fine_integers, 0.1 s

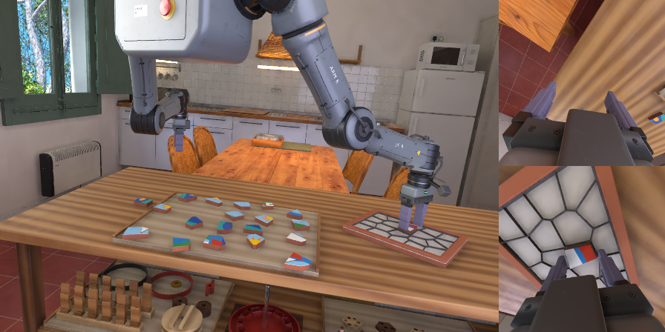R 538 -433 42, 0 0 -100, 95 -32 0, 61. L 389 495 133, 0 0 -100, -57 -82 0, 94. Base. Camera -558 -682 423, 75 62 -23, 65 -76 7
53804,-43254,4178,-25450,-18343,-29,6130,38917,49473,13280,29971,-9293,11,9400,0,0,0

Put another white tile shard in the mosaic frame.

53803,-43254,4878,-25455,-18341,-45,6130,38894,49475,13277,29971,-9294,11,9400,0,-4,4
